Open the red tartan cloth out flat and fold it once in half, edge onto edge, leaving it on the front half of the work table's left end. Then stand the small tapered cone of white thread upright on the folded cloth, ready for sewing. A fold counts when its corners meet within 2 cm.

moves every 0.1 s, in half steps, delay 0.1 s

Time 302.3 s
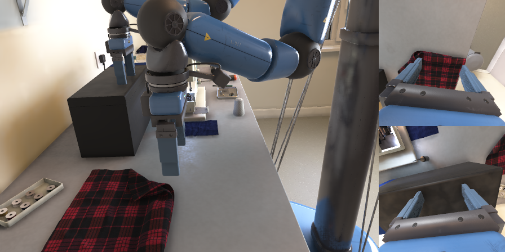C524 R444559481500600500492500400094e520510505 L489567365500600500492500400094e553532406

hold
L496500501
L485504506500500502500
L468508512497500506500
L449514518497498510500
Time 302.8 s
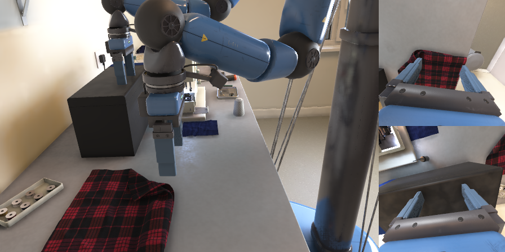C524 R444560481500600500492500400094e520510505 L485568366498600499492499400094e552532406

L431518524499498510500
L416522528499498508500
L408528531499498508500
L405532533
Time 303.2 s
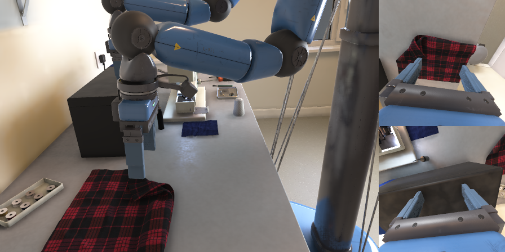C524 R444559481500600500492500400094e520510505 L470572371493600498494498400094e547531405

L413540532501500504500
L424550527501498506500
L439560521501498506500
R502498500 L454568514501500504500
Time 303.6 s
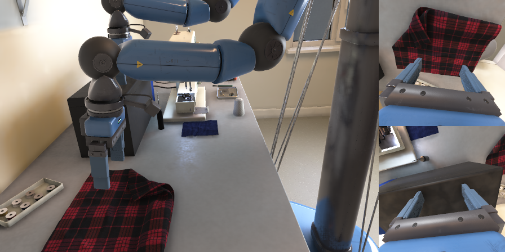C524 R444560481500600500492500400094e520510505 L452583378489599499495498400094e535526404

L467576510501500504500
L475580509501500504500
L481574506501500504500
L485564504501500504500
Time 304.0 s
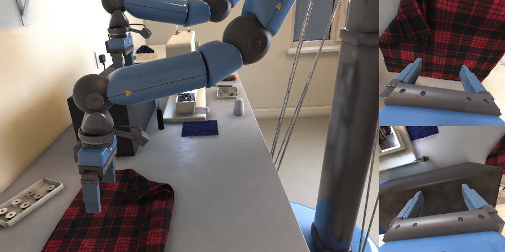C524 R444559481500600500492500400094e520510505 L444601380487599500495499400094e525521403

L492552503
L498538502
L500526500500500502500
L500520500
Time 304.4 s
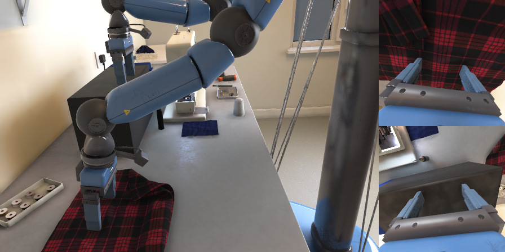C524 R444559481500600500492500400094e520510505 L442610381485599501495500400094e520517401

L504518499
hold
hold
L504518500
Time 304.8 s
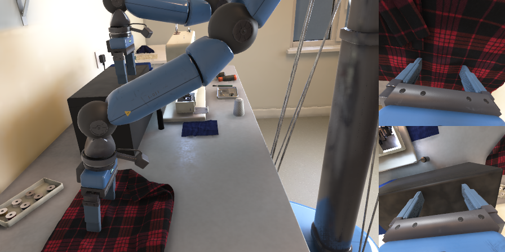C524 R445559481500600500492500400094e520510505 L442610380485599501495500400094e519517401

hold
hold
L510518499
L520516500500500498500
L542514503499500492500
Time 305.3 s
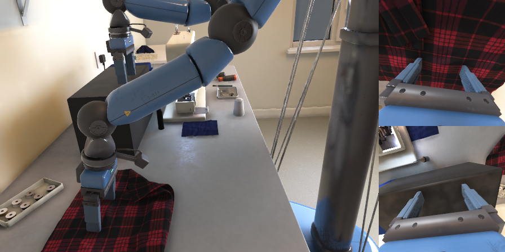C524 R445559481500600500492500400094e520510505 L443610380485599501495500400094e521518401

L566510504499500488500
L588510505500500486500
L602510506498500482500
L610508507498500480500
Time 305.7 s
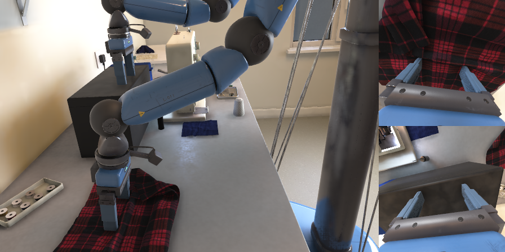C524 R444559481500600500492500400094e520510505 L457610381493600500495500400094e534526405

L610508507498500480500
L610506507498500480500
L612504506498500480500
L612504506499500478500
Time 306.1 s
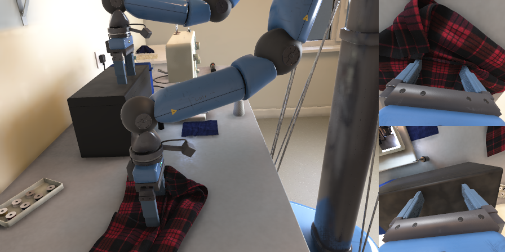C524 R445559481500600500492500400094e520510505 L477610383505600500495500400094e546531408

L612504508499500478500
L612504506499500478500
L612504506499500478500
L612504508499500478500
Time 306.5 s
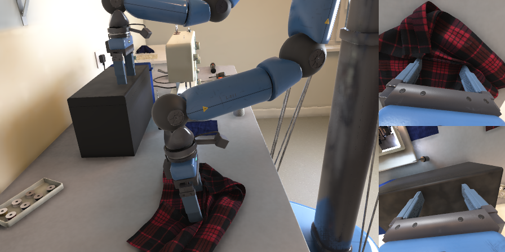C524 R444559481500600500492500400094e520510505 L502610384521598499495500400094e564535414

L612504508499500478500
L612504508499500476500
L612504508499500476500
L604504507499500478500
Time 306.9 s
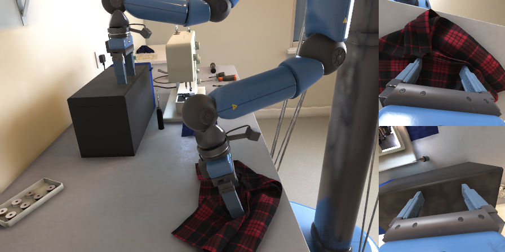C524 R444559481500600500492500400094e520510505 L525609386536593498495500400094e577535419

L590506505498500482500
L570506505500500486500
L548506504499498488500
L528506501
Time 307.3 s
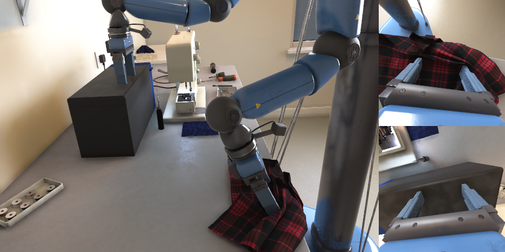C524 R445559481500600500492500400094e520510505 L540609387545589498495500400094e583534423

hold
hold
hold
hold
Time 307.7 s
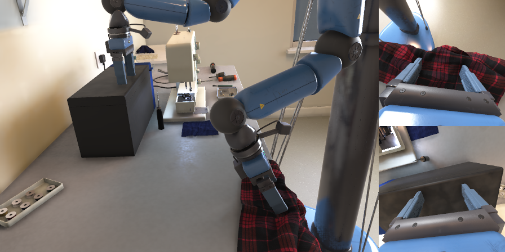C524 R444559481500600500492500400094e520510505 L543609387547588498496500400094e583534423

hold
hold
hold
hold
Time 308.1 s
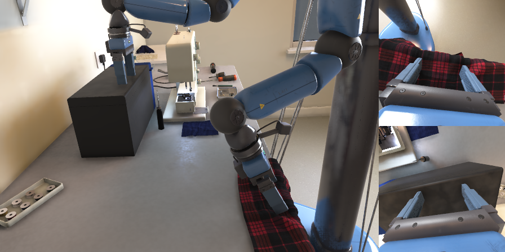C524 R444559481500600500492500400094e520510505 L543609387547588498496500400094e583534423

hold
hold
hold
hold
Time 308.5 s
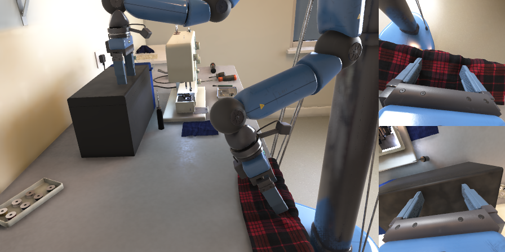C524 R444559481500600500492500400094e520510505 L543609387547588498496500400094e583534423

hold
hold
hold
hold
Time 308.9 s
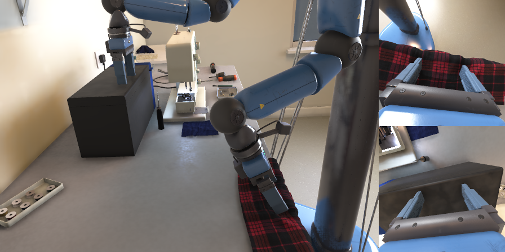C524 R444559481500600500492500400094e520510505 L543609387547588498496500400094e583534423

L496508501
L482508502500500502500
L455508503499500506500
L429508501499500508500
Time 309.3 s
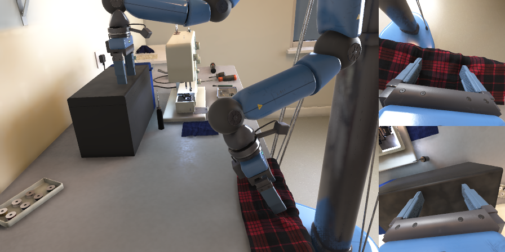C524 R445559481500600500492500400094e520510505 L541609388547588498496500400094e581534421

L409508501501500510500
L397508503501500512500
L393508505501500510500
L391508503501500510500
